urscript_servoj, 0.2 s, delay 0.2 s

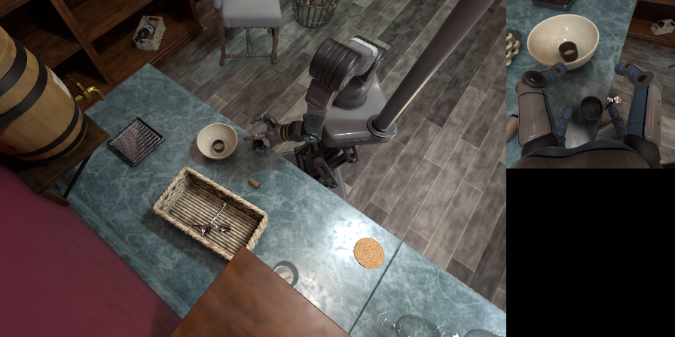R joints -45 50 138 64 -57 145, 352 87 74, 74 -33 -58, -66 -46 -59, 90, tips 0 -52 123, 51 0 123, 0 52 123, -52 0 123. Torso joints 370. Camera 415 610 942, -4 -41 -91, -99 10 0
servoj([-0.7833, 0.8647, 2.4103, 1.1160, -1.0030, 2.5280])
rq_move(73)
set_thumb([0.000, -0.052, 0.123])
set_index([0.051, 0.000, 0.123])
set_middle([0.000, 0.052, 0.123])
set_ring([-0.052, 0.000, 0.123])
set_torso([0.370])

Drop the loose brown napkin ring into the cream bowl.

servoj([-0.7751, 0.9094, 2.3856, 1.0964, -1.0125, 2.5473])
rq_move(72)
set_index([0.052, 0.000, 0.123])
